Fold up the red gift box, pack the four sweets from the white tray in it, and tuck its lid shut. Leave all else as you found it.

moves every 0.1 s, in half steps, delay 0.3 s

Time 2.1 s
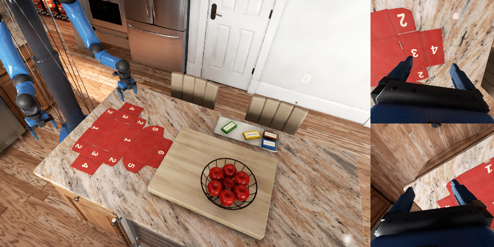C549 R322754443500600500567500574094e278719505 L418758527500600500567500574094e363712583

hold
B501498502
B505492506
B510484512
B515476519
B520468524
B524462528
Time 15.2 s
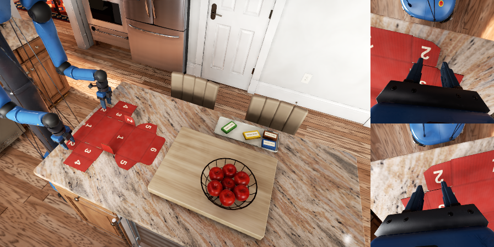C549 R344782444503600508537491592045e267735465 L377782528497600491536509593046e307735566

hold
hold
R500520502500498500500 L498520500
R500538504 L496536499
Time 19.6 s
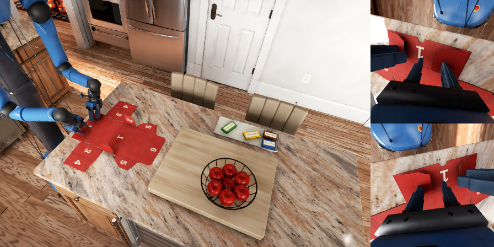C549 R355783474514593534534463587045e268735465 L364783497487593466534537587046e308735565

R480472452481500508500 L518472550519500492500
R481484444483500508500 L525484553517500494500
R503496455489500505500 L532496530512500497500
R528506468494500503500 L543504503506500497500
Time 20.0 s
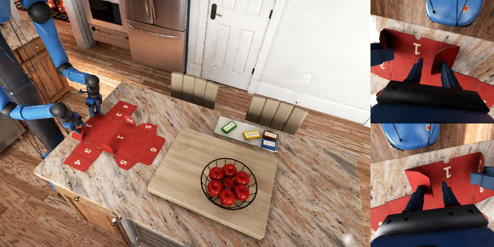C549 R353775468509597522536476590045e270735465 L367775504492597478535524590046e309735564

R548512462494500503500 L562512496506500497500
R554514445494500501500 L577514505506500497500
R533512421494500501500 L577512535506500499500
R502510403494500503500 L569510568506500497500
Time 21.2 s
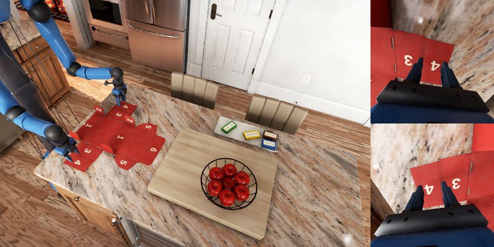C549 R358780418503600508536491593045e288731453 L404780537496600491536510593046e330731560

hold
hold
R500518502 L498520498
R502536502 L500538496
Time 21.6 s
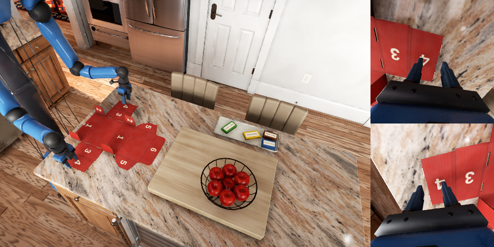C549 R358782414503600508536491593045e289731451 L408782540497600491536509593046e332731561

R500536504 L499536494
R501524506 L499522494
R503510510 L495510491
R506506513 L494508487
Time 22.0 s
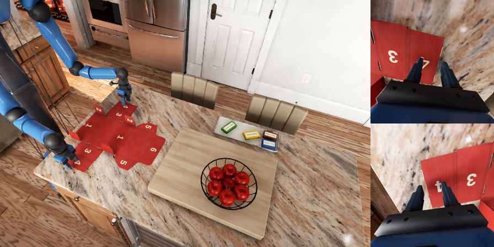C549 R358787414503600508536491593045e288731452 L407788539496600492536509593046e331731560

R506504513 L494508485
R505502509 L495504489
R503498506 L495500491
R502492504 L497494492
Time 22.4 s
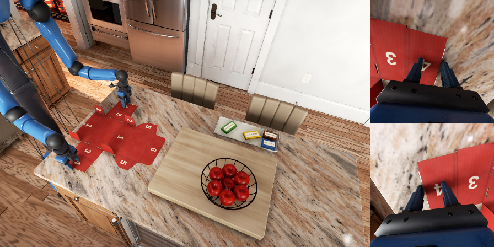C549 R358788416503600507536493593046e288731453 L407788538498600493536508593047e331731560

R502484504 L497484492
R503476506 L497476494
R503470510 L495472493
R504468514 L495470489
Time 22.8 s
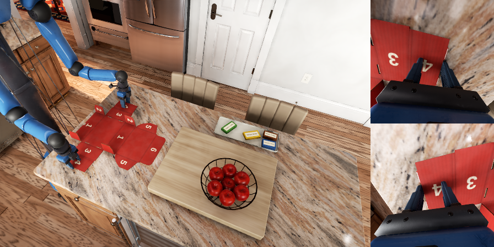C549 R359787416503600507537492593046e288731453 L407787537497600493536508593047e331731560

R506466515 L492468485
R508468519 L492468481
R509470523 L491468477
R509470525 L491470473
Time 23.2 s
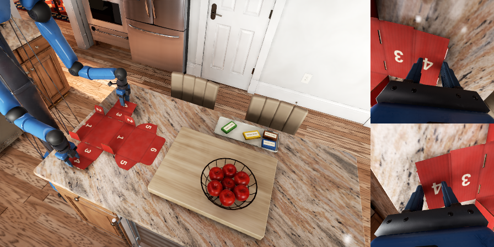C549 R359781417503600507537493593046e289731453 L406781536497600493536508593047e331731560

R512472531506500497500 L488472469494500503500
R514474535510500497500 L486474465490500503500
R515478536512500497500 L485478464488502503500
R514484533512498497500 L486486467491502505500
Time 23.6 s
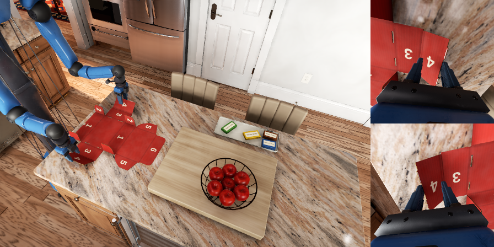C549 R361774421503600507537492593046e290731454 L405774532497600492536508593046e331731558

R509492521 L491494479
R503502506 L497502492496500502500
R494514483500500500500 L506516515500500500500
R488528465496500500500 L514530535504500498500
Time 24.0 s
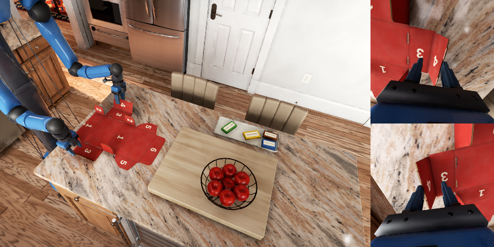C549 R363769428505599513536486592045e291731454 L402769526495599487536514592046e332731557

R485540460492500503500 L515540540506500497500
R485540462492500503500 L514542535508500499500
R491516479 L505516509504502500500
R495486495498496500507 L494486483502510500507
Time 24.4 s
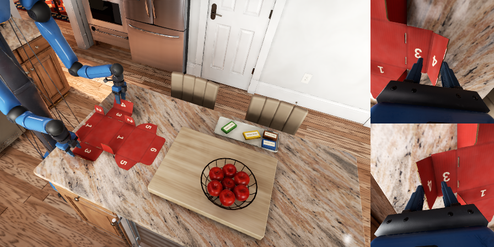C549 R361772423505599510536489592046e290731453 L404772531497599489536512592046e331731559

R487470510494482497500 L483482458502532498500
R476472521489464491516 L476492436503556496515
R469478526484452488500 L473500427505568495500
R467482530480448488512 L475502425505572495508
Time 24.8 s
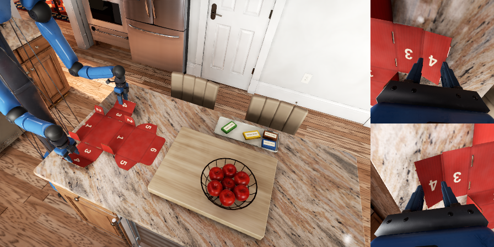C549 R360774419504600507533492594045e288731454 L405774531497600493543508590046e331731558

R467484530480446486500 L475504427503572496500
R467484530482444486509 L475508427503570496510
R470486532480444488500 L476512420501570496500
R472486536480446488505 L475518414500570498509
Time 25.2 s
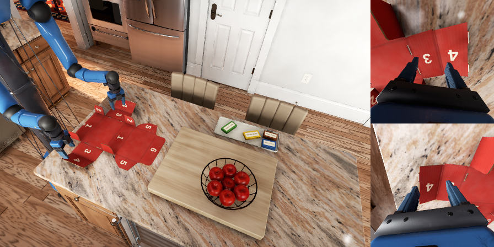C549 R353769425512599497497504600070e275734461 L399774515498600498582503557069e331730552

R478488547481446490500 L473524411500570500500
R485490558479446493504 L473526411500570500506
R494492567477446495500 L479524426498558500500
R497492575477446495504 L485524443498542500500
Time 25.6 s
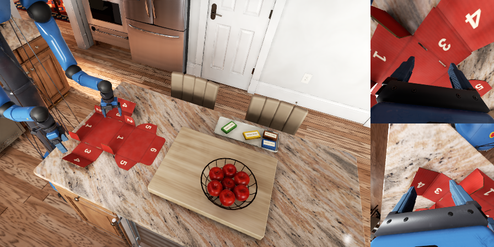C549 R346766433524596490457520588084e260734468 L393778496500600500600500506088e332729545

R497492577479448496500 L490526465498526500500
R498494569481452496500 L494528485498512500500
R498496553484462498500 L497530494
R499496538490474497500 L500530496
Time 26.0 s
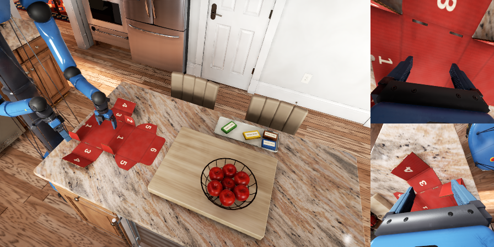C549 R345763451535593485424537554092e248733467 L389784481500600500594500465094e333726538

R500498520496486499500 L500520498500500500500
hold
hold
hold
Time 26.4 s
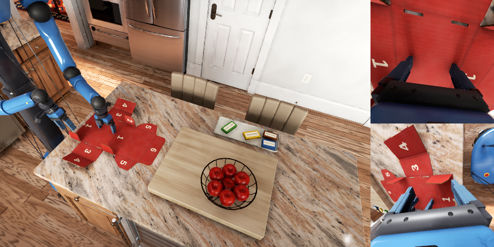C549 R344762460540590484416543533092e245732464 L388788480500600500593500463093e334726537

hold
hold
R507502495
R509502493
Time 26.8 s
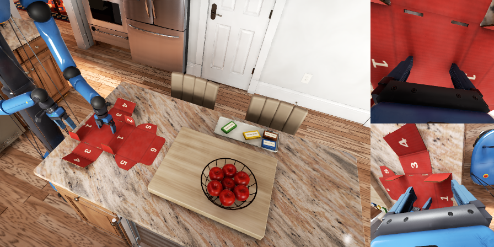C549 R344763460540591484416543533092e245732464 L388788480500600500593500463093e334726537

hold
hold
hold
R504526498
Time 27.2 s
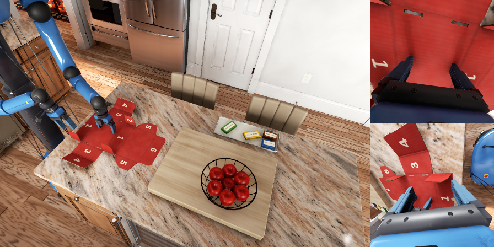C549 R345763459540591484416542533092e245732464 L388788480500600500593500463093e334726537

R503550496
R505556495
R511552493
R515536492
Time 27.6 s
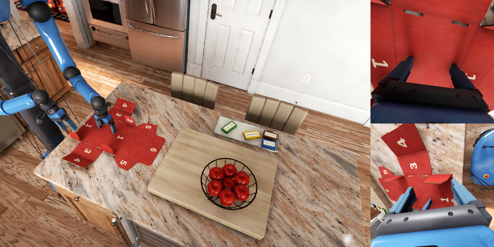C549 R345770459539591484416542533092e244732464 L388788480500600500593500463093e334726537

R517516492
R515496492
R513482492
R515472492
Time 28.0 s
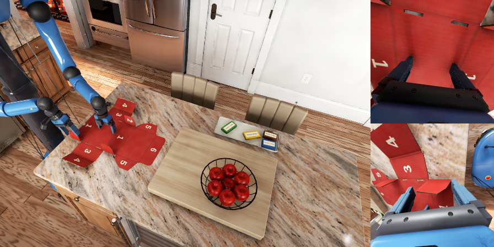C549 R347776458540591484416543533092e245732465 L388788480500600500593500463093e334726537

R521468491500500500494
R529468488
R535470486500500498491
R542472483500500498500
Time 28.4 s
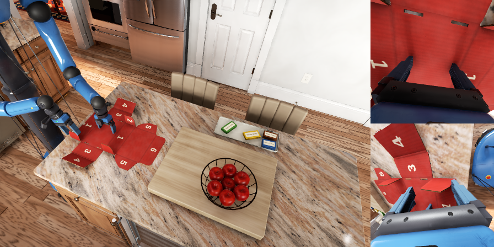C549 R350769457539591485415542533092e249733465 L388788480500600500593500463093e334726537

R546476480
R552484480500500498495
R554490479500500498492
R554498477
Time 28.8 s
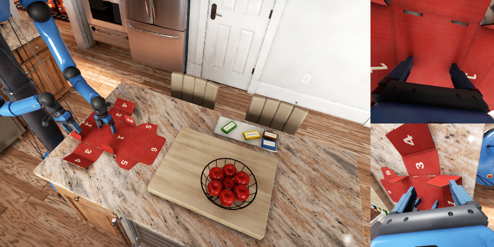C549 R357763454539591485415541533079e258734466 L389788480500600500593500463093e334726537

R554504477500500498496
R550510480
R544514480
R536516483
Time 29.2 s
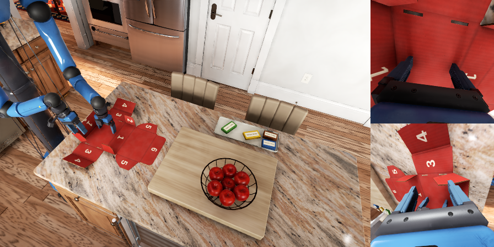C549 R366762450539591485415541533072e269735465 L389788480500600500593500463093e334726537

R529518488
R517518492
R508514497500500498497
R496498502500500500500
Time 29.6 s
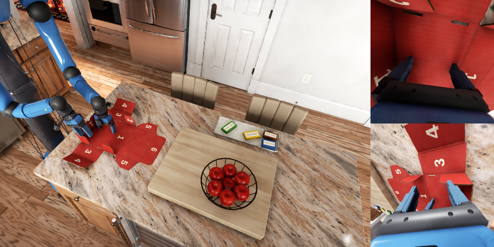C549 R374764448539591485415542533072e275734464 L389788480500600500593500463093e334726537

R493486511500500504516 L500518500500500500473
R509500537506500517500 L503502506
R526524563512500531522 L511486511500500500460
R531554571515500536500 L541476521500500500460
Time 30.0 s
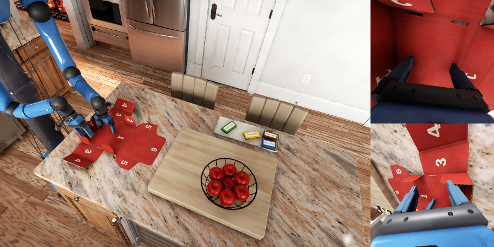C549 R373763450537592486414539533072e276734464 L389788480500600500593500463093e334726537

R526574567515500536500 L568474530498500500460
R515584553512502535500 L580482528500500500460
R510580535511500525500 L585488518500500500460
R506558519508500513500 L589490499500500500460
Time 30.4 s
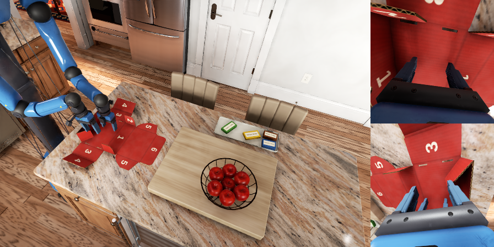C549 R379771463513599494408515536089e293731465 L397784484500600500593500463059e337725538

R503544512503500506500 L593494485500500496460
R503536508 L598496476497498488472
R501532506 L598498476494498481500
R500520504 L589502485491500475500
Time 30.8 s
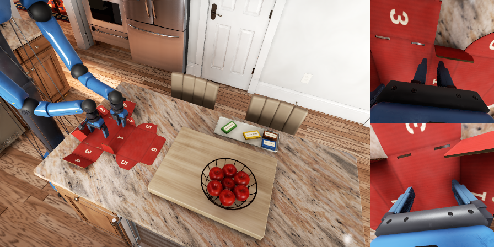C549 R381787468500600500407500537094e301728466 L419782484501600499593499463006e352715532

L577506501491500475500
L547510524494500485500
R499520504 L519508538
L503506528500500500500
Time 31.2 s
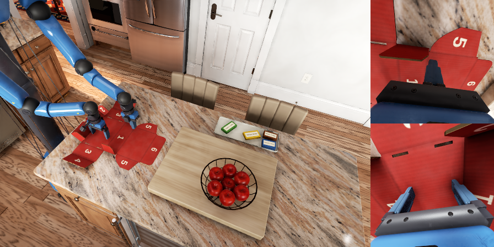C549 R381788468500600500407500537094e302727466 L435782482516599494592483464000e362706529

hold
hold
L502504500
hold
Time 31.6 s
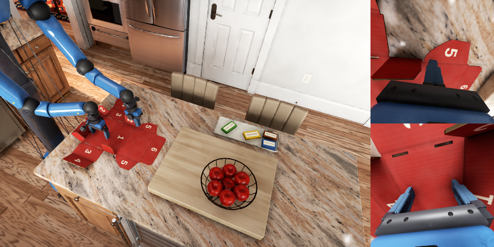C549 R381788468500600499407500537094e302728466 L437782487518598493591481464000e361709532

hold
L506502501
L508504501
L508506501
hold
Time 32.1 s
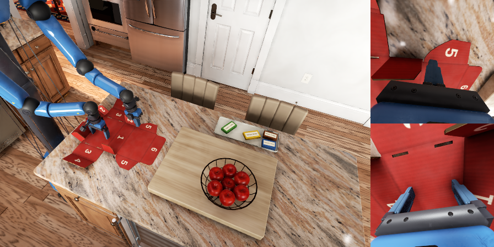C549 R381788468500600499407500537094e302728466 L437783487518598493591481464000e361709532

hold
L489498509
L474494515500498500500
L477490513
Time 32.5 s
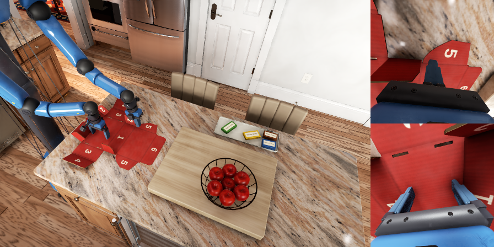C549 R381788468500600499407500537094e302728466 L438783487518598493591481464000e361708532

L487484508500498502500
L489482507
L489476505
L485474506498500496500
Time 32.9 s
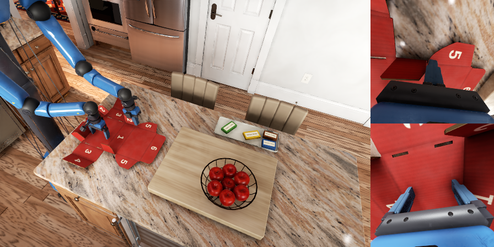C549 R381788468500600499407500537094e302728466 L434780489519598493592480465000e356714535

R500520504 L481474508497500492500
L475474511497500490500
L469476514497500488500
L465480514495500491500
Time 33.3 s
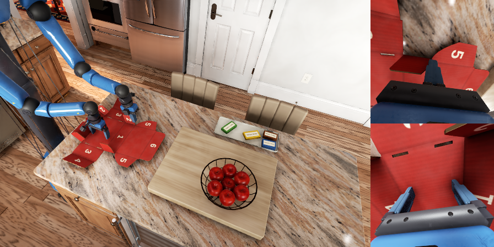C549 R381788469500600500407500536094e302728466 L430774491522597492591477466000e350719538

L465484514495500491500
L465490514497500490500
L464496515497500490500
L462502517497502490500
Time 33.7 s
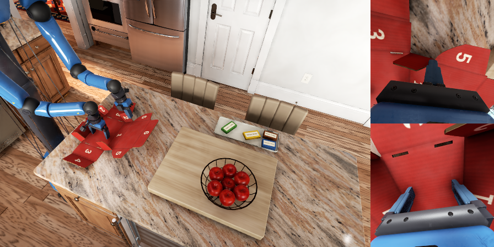C549 R381788469500600500407500536094e302728466 L424769493530595488589468467000e339726544

L462506517497502490500
L464512515497500492500
L467516514497500492500
L473518511497500492500
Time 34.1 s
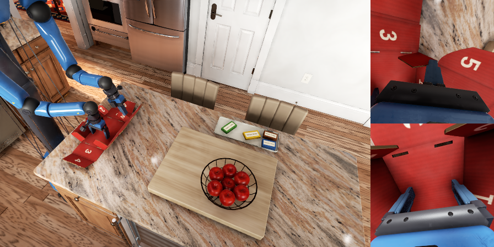C549 R381788469500600500407500536094e302728466 L416767496539591485585458468000e328731551

R500516504 L479518509497500494500
R500500504 L487518506498500496500
R498474502500500498495 L495514505
R494436497497500488500 L498512502
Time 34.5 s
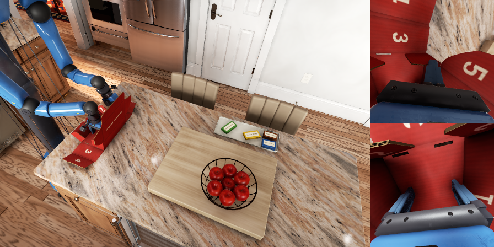C549 R381788469500600500407500536094e302728466 L408768499546587483582451469000e319733557

R485412492493500479487
R474406485488500471500
R463410478486498465497
R442434469488498467500
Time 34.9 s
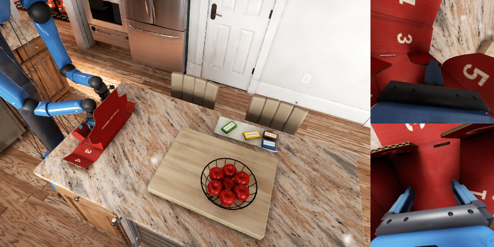C549 R379776468508600497407509536081e296730467 L407769500547586482581450470000e317734558

R424462459489500473500
R418482454491500477500
R424496457494500483500
R448516468495500491500
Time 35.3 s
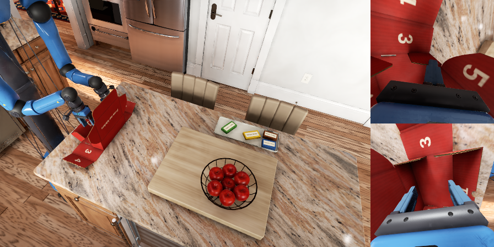C549 R367761462531594488412534533078e274734466 L407769500547586482581450470000e317734558

R477532479498500496497
R504528485498500500497
R521516489500500500497
R527504491500500500500
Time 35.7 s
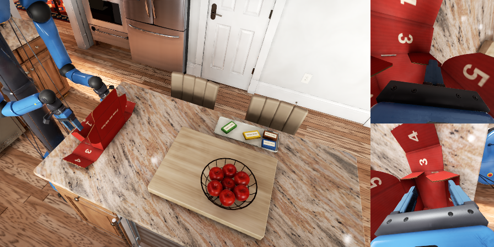C549 R355764455540590485415543532078e255734466 L406769500547586482581450470000e317734558

R529498488
R536496485
R540496485
R540498485
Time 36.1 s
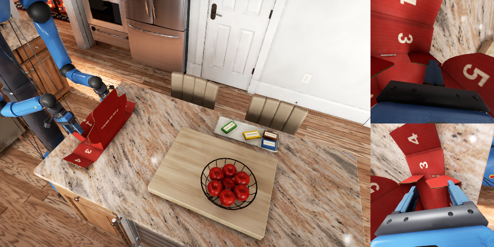C549 R358764453540591485415542532075e260734466 L406769500547586482581450470000e317734558

R536500485
R533502488
R529506490
R529508490
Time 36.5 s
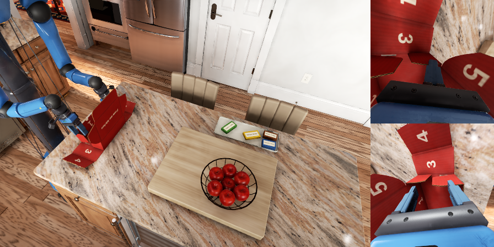C549 R367763450539591485415542532075e269735465 L407769500547586482581450470000e317734558

R527512491500500502500
R521518491506500517500
R513520494512500533500
R508522497515500538500
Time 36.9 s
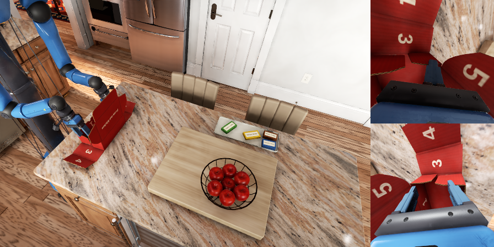C549 R372764448539591485415542532075e275734464 L407769500547586482581450470000e317734558

R506520499515500538500
R504518500512500533500
R502514500509502525493
R500510500506502513500
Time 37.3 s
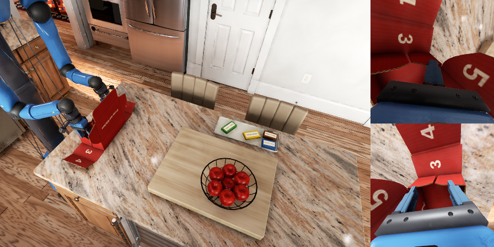C549 R375768447516599494408517534075e292731461 L407769500547586482581450470000e317734558

R500508500502500504485
R500508500
hold
R500510500
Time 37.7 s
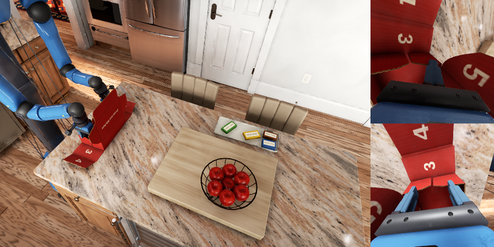C549 R375770447500600500407500536075e298729460 L407769500547587482581450470000e317734558

L504506501
R500510500 L501494506499496504500
L496484519493488511500
L489488546481470525500
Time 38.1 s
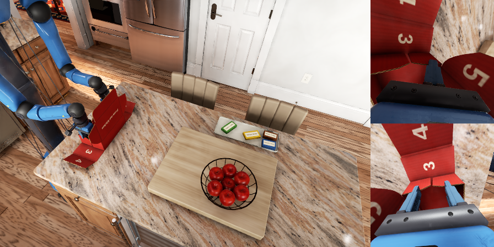C549 R375770447500600500407500536061e298729460 L406769500547586482581450470000e317734558

L479500573470454538500
L474504586467448544500
L476504586465446547500
L484508583470444548500
